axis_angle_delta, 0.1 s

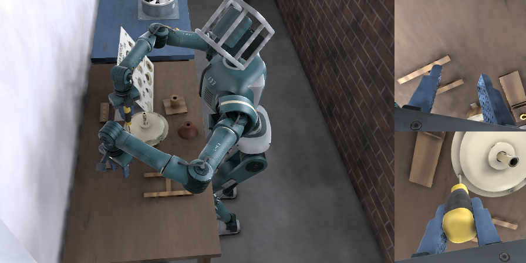R 464 99 261, 0 1 -100, -82 -58 -1, 29. L 455 391 281, 0 -1 -100, 81 -58 1, 46. Base. Camera 221 1126 1371, -3 -64 -76, -100 1 3

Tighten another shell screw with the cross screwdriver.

right position: 0.1 0.1 -0.2; rotation: -0.01 0.01 -1.00 28.5; gripper: 0.0
left position: 0.0 0.0 0.0
base: 0.0 0.0 0.0
